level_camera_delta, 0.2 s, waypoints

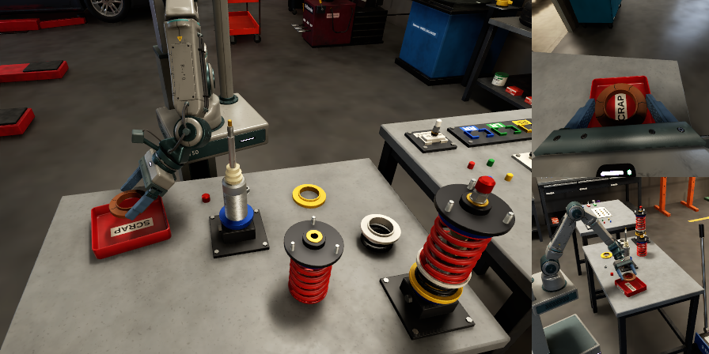R -319 532 588, -70 64 -31, -41 -1 91, 90. Base. Camera 618, 0 62 79, 100 0 0

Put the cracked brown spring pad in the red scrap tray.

R490511494504500493490
